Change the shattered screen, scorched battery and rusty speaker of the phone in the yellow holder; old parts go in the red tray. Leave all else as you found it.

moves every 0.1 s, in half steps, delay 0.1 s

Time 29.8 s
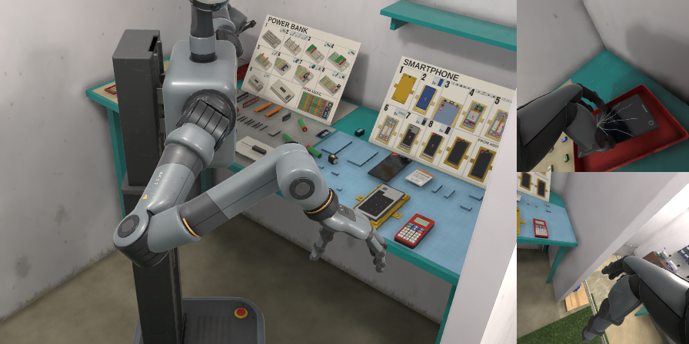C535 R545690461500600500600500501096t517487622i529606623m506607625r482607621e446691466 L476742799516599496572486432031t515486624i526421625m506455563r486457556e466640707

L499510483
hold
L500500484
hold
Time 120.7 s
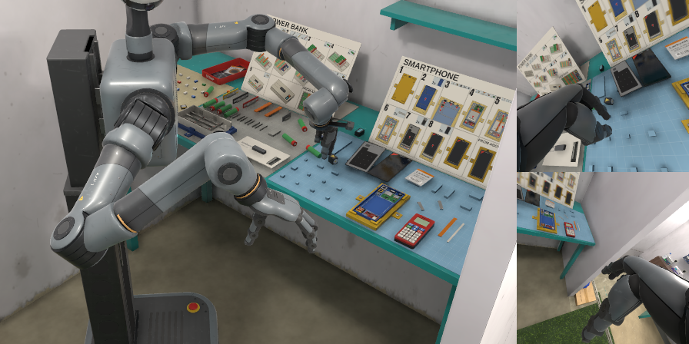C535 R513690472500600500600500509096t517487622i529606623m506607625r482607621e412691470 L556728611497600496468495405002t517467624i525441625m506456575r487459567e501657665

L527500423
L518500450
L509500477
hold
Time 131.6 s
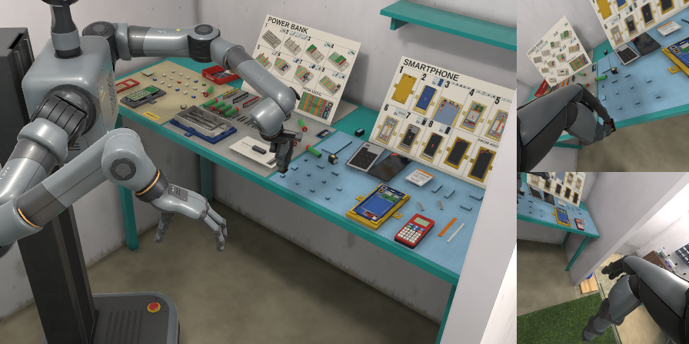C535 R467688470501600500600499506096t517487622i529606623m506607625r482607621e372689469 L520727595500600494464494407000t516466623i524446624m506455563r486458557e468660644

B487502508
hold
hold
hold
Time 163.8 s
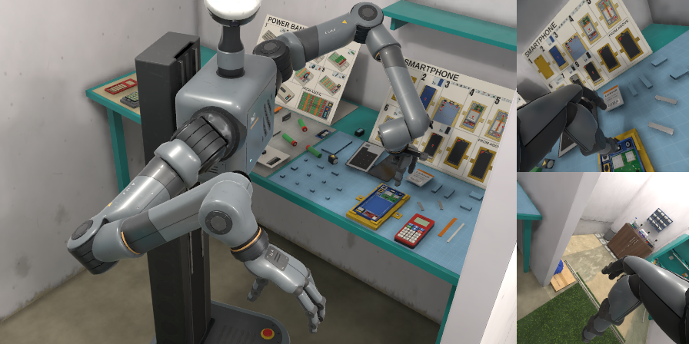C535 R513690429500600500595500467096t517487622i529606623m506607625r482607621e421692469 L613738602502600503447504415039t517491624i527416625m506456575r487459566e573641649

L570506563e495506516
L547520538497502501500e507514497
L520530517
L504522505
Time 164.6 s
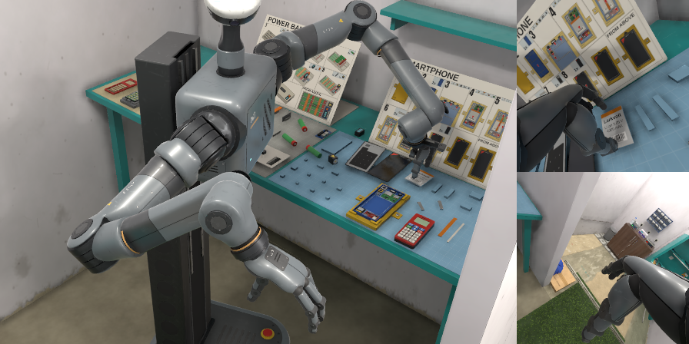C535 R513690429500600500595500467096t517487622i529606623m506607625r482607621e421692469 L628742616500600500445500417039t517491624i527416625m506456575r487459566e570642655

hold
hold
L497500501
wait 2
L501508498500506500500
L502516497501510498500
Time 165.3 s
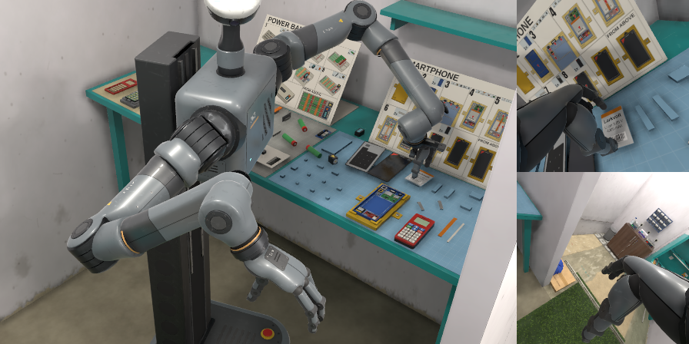C535 R513690429500600500595500467096t517487622i529606623m506607625r482607621e421692469 L628743616500600500444500417039t517491624i527416625m506456575r487459566e570642655

L501516498501508498500
L498512499
L497510501
L497510501
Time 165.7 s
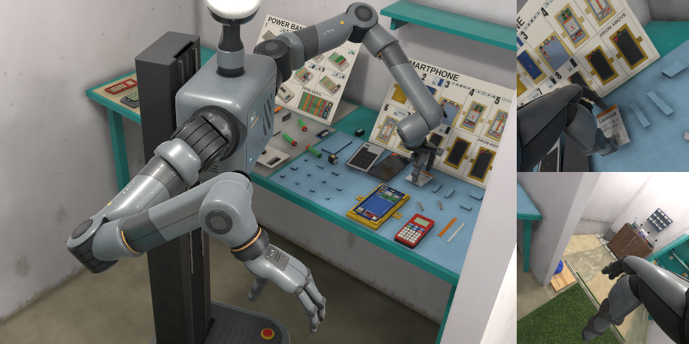C535 R513690429500600500595500467096t517487622i529606623m506607625r482607621e421692469 L629746615501600501440501420039t517491624i527416625m506456575r487459566e571644654

L497510501
L497508501
hold
hold
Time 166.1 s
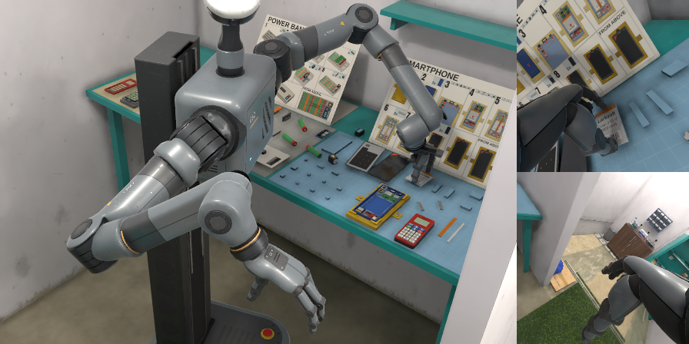C535 R513690429500600500595500467096t517487622i529606623m506607625r482607621e421692469 L629747615501600501441501420039t516491623i527416625m506456575r487459566e572644654

hold
Lt501494500i500505500
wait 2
Li499505500
Lt500496500
Lt500501500
Lt501492500i500508499m500500499r500500499
Lt502481498i499518497m500500497r500500497
Lt502473496i498525495
Lt502473496m500500497r500500497
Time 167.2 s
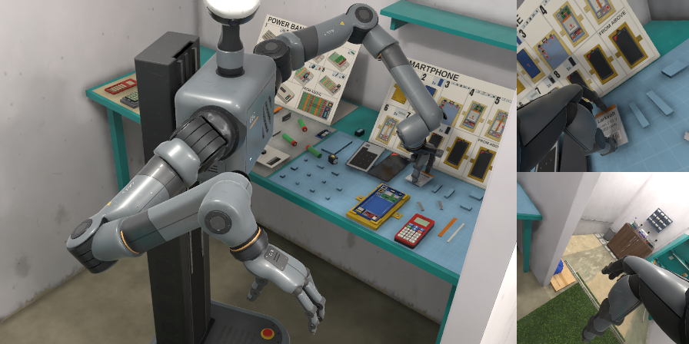C535 R513690429500600500595500467096t517487622i529606623m506607625r482607621e421692469 L629747615501600501441501420035t516490623i527420625m506456574r487459565e572644654

Lm500500497r500500497
Lm500500497
Lm500500497r500500497
L495504501
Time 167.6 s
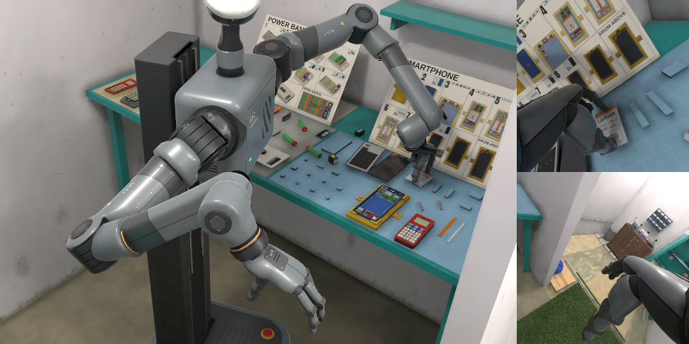C535 R513690429500600500595500467096t517487622i529606623m506607625r482607621e421692469 L629747615501600501441501419035t515489624i527420625m506456570r487459561e572644654

Lm500500497r500499497
L496502502
L496500502m500500497r500499498
L495498501
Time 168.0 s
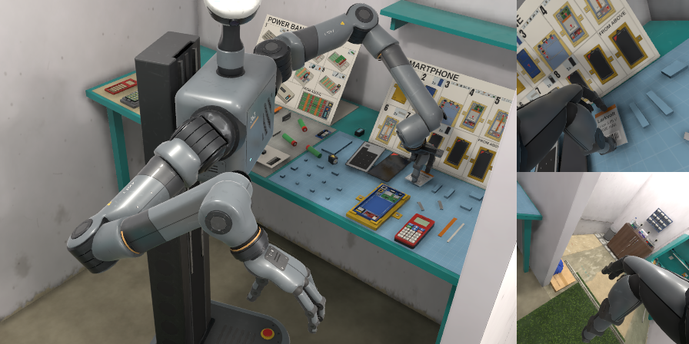C535 R513690429500600500594500467096t517487622i529606623m506607625r482607621e421692469 L629746615501600501441501420035t515489624i527420625m506456567r487459558e572644654

L496494500
L497490501t503475496i498523495m500499498r500499499
L497484501
L497478501
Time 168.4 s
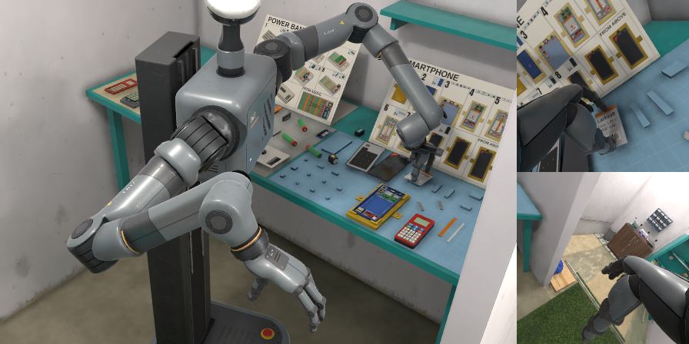C535 R513690429500600500595500467096t517487622i529606623m506607625r482607621e421692469 L629745615501600501440501420035t515489624i527420625m506456564r487458557e571644655

L497480501
L497490501t504476496i498522495
hold
hold
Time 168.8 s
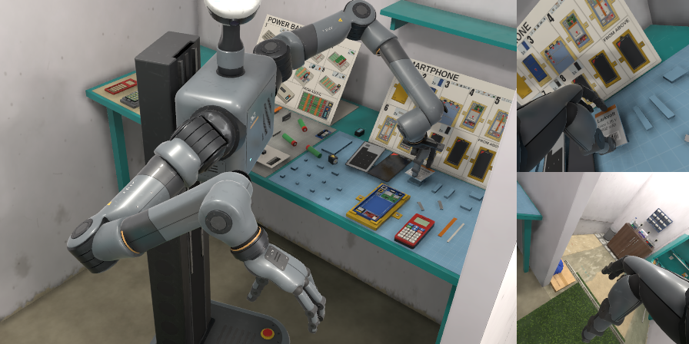C535 R513690429500600500595500467096t517487622i529606623m506607625r482607621e421692469 L629742616501600501441501420035t514489624i527420625m506455563r486457556e570642656

L491480495t503477497
L480462486
L454468461500496500500t503476496i498523495
L426488437
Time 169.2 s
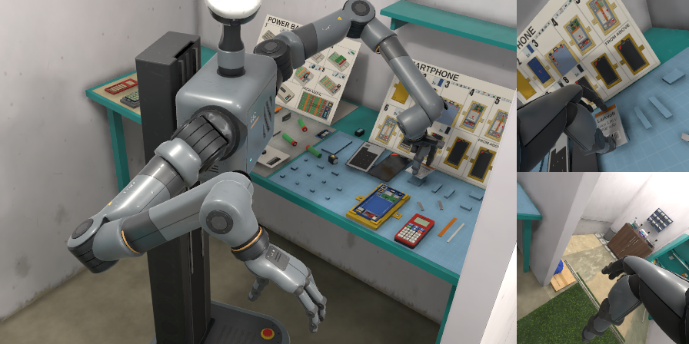C535 R514690429500600500595500467096t517487622i529606623m506607625r482607621e421692469 L627738614501600501440501420035t515489624i527420625m506455563r486457556e569640657

L412498422500496500500t503477497i498522496
L408500417500494500500e534504436
L406502416500494500500t503478497i498521496e535504426
L408502419500494500500
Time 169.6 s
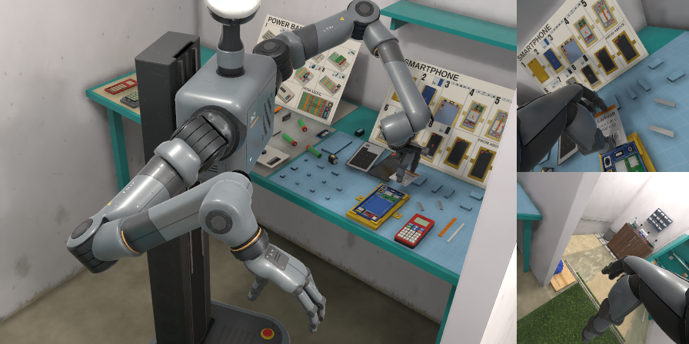C535 R513690429500600500594500467096t517487622i529606623m506607625r482607621e421691469 L610736598501600500444501417035t514489624i527420625m506455563r486457556e573640649

L411504423500494500500
L421510434t503477497
L447524456502498501500i498522496
L475534480
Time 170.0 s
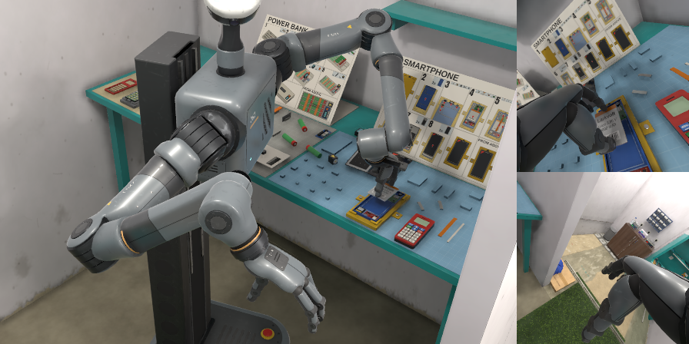C535 R513690429500600500594500467096t517487622i529606623m506607625r482607621e421691469 L592737582502600501447501415035t514489624i527420625m506455563r486457556e579642634

L491526495
Li498523495
Lt504477496
L497500501498500499500
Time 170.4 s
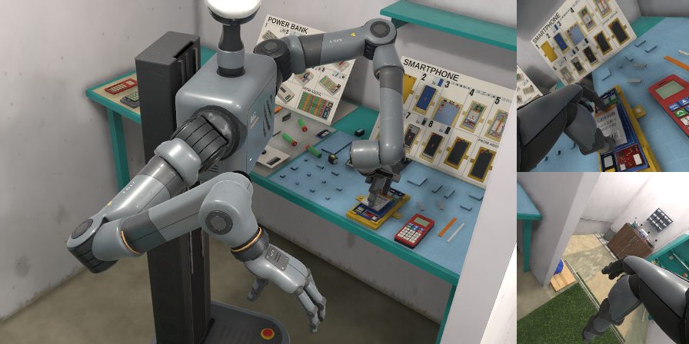C535 R514690429500600500595500467096t517487622i529606623m506607625r482607621e421691469 L589742579501600501447502415035t514488624i527420625m506455563r486457556e581645629

hold
hold
hold
L501502498497498498500
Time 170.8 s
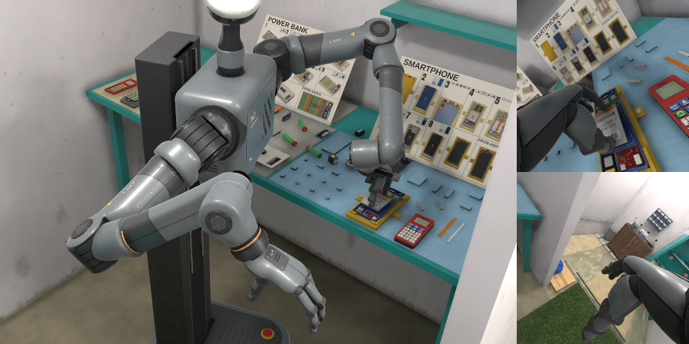C535 R513690429500600500595500467096t517487622i529606623m506607625r482607621e421691469 L589742579501600501447501415035t515488624i527420625m506455563r486457556e580645629

L504502498495496497500
L501504498495496497500
L498506499
L497506501t503478497i498522496
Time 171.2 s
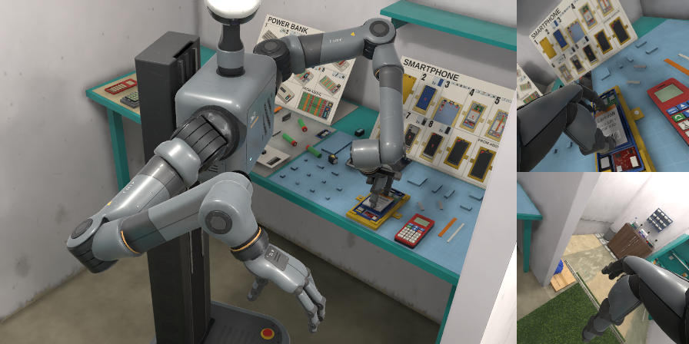C535 R513690429500600500595500467096t517487622i529606623m506607625r482607621e421691469 L590742578503600498449499414035t515488624i527420625m506455563r486457556e580646630

hold
hold
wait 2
L497504501502500501500
L497506501503500502500
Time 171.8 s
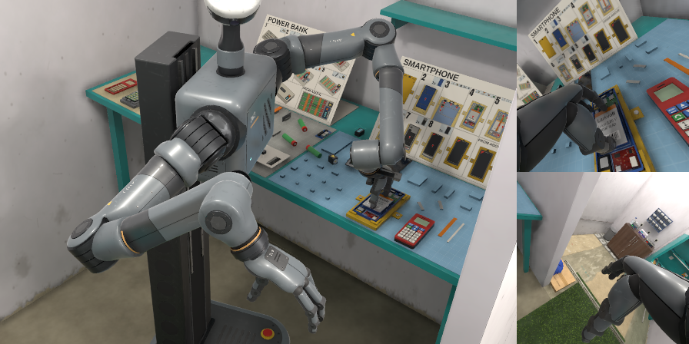C535 R513690429500600500595500467096t517487622i529606623m506607625r482607621e421691469 L590743578503600498449500414035t515488624i527420625m506455563r486457556e581646630

L497508501504500500500
L497506501
L497506501502500501500
L497506501
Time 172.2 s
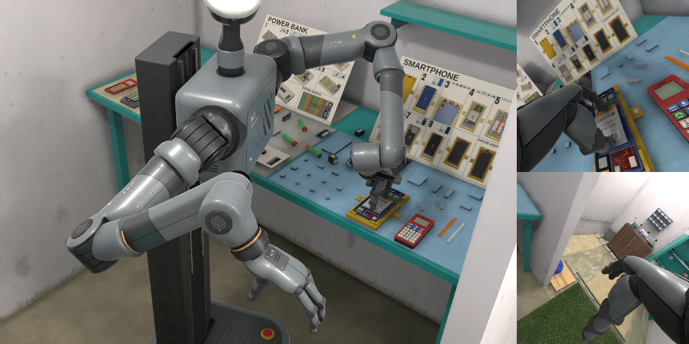C535 R513690429500600500595500467096t517487622i529606623m506607625r482607621e421691469 L590744578502600500449501414035t515488624i527420625m506455563r486457556e581647628

hold
L497504501t503479497i498520496
Lt503480497i499519496
L497506501
Lt503481498
Lt503480497
Lt503477497i498522496
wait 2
L497508501
L497510501
L497514501
L497518501
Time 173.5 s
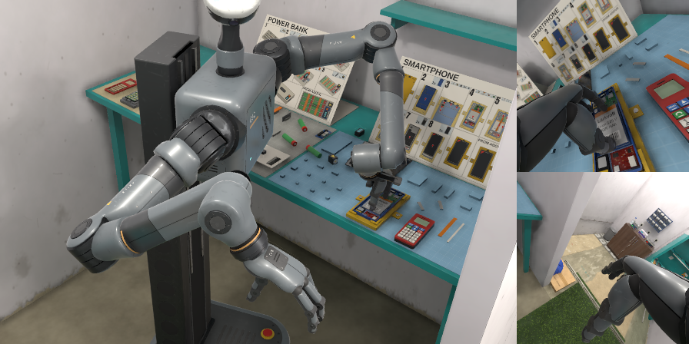C535 R513690429500600500595500467096t517487622i529606623m506607625r482607621e421691469 L590745578502600500449501414035t515489624i527420625m506455563r486457556e581647628

L497522501500502500500t504476496i498523495
L497524501
L499524502
Lt504476496i498524495
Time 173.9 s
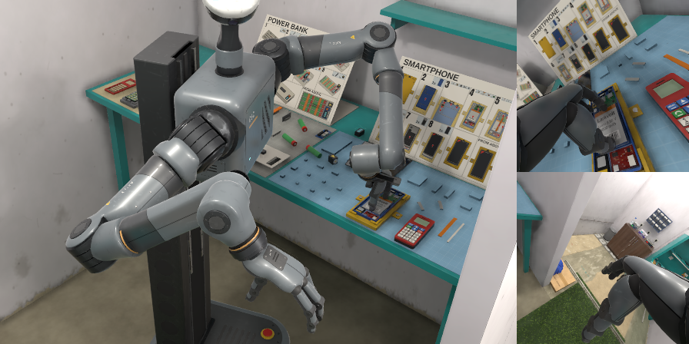C535 R513690429501600500595499467096t517487622i529606623m506607625r482607621e421691469 L590745578503600500449501414035t514488623i527419625m506455563r486457556e581648628

L499522502
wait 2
L499516502
L499510502
L499506502
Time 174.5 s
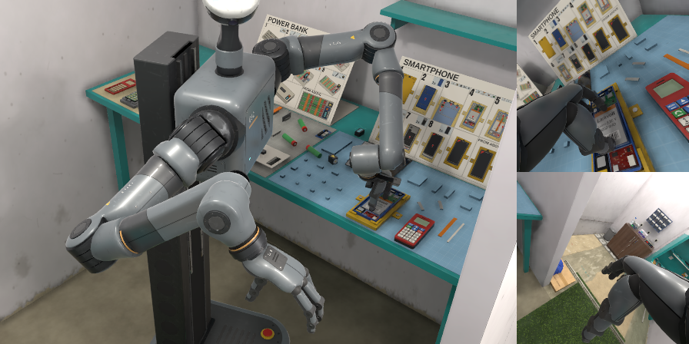C535 R513690429500600500594500467096t517487622i529606623m506607625r482607621e421691469 L590745578503600500449501414035t514488623i527420625m506455563r486457556e581648628

L499504502t503477497i498522496
Lt503484499i499516498m500501503r500501502
Lt503496500i500503500m500502507r500503506
Lt502505500i500494500m500500508r500501507
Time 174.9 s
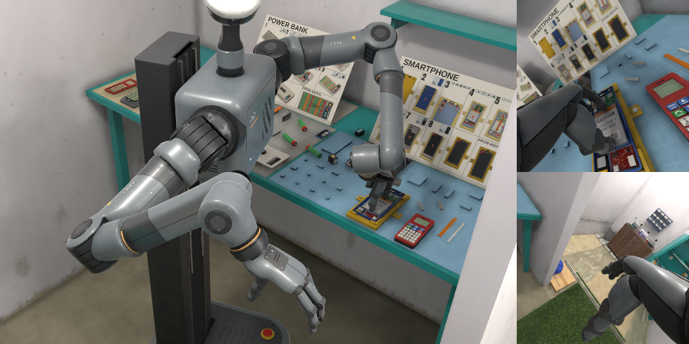C535 R513690429500600500594500467096t517487622i529606623m506607625r482607621e421691469 L590745578502600500449501414034t515489624i527420625m506456565r487458557e581648628

Lt503506500i501492500m500499507r500500507
Lt503507500i501491500m500500505r500500505
Lt502507500
Lt502507500i500499500m500500502
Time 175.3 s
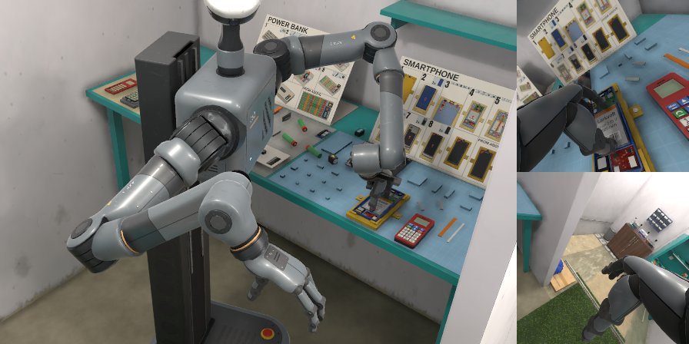C535 R513690429500600500595500467096t517487622i529606623m506607625r482607621e421691469 L590745579502600500449501414041t516491623i527412625m506456574r487459566e581648628

L497502498t502507500i500501500
L497498498
L497494498t501505500i500501500
L498488499t500501500
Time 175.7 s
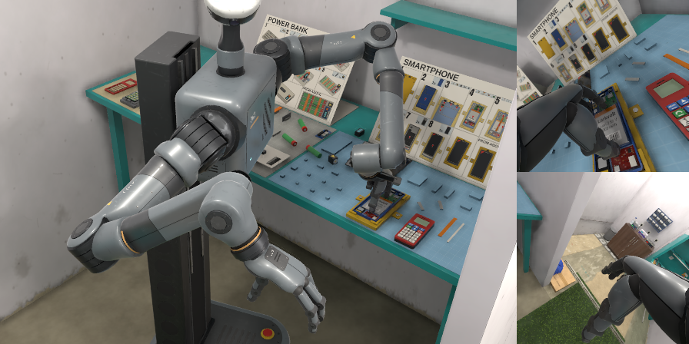C535 R513690429500600500595500467096t517487622i529606623m506607625r482607621e421691469 L590745578502600500449501414047t518498624i527412625m506456575r487459566e581647628

L497486501t499497500
L497484501t499496500
L497484501
L497490501
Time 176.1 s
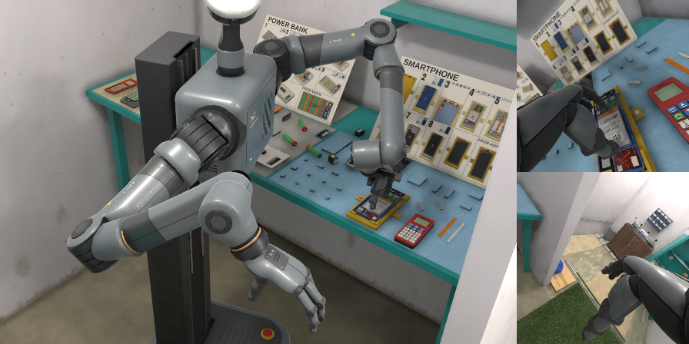C535 R513690429500600500594500467096t517487622i529606623m506607625r482607621e421691469 L590741578502600500449501414045t517496624i527412625m506456575r487459566e581646629

hold
hold
L512490496t500504500i500496500
L529482487t500508500i501492500
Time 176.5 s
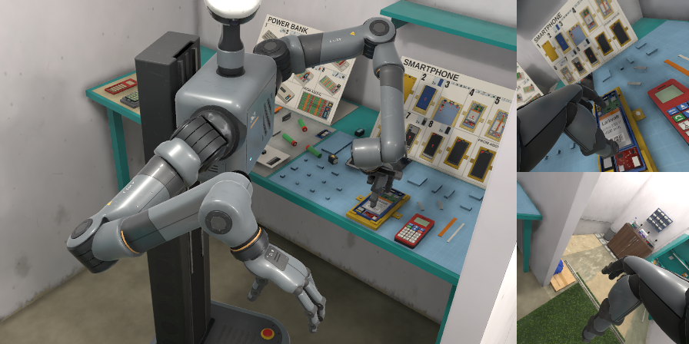C535 R513690429500600500594500467096t517487622i529606623m506607625r482607621e421691469 L590740578502600500449501414045t517495624i527412625m506456575r487459566e580645629

L558486474
L581498462502502501500
L597502455
L605502453
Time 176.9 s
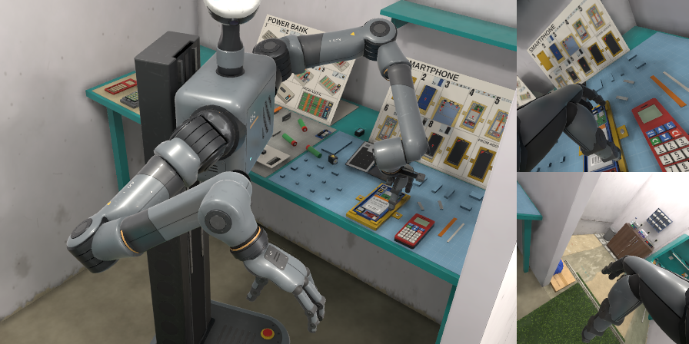C535 R513690429500600500595500467096t517487622i529606623m506607625r482607621e421691469 L605738572501600501448502414056t517503624i528404625m506456575r487459566e581645626

L608502453500502500500
L605502453
L596508457498502499500
L581516462498502499500
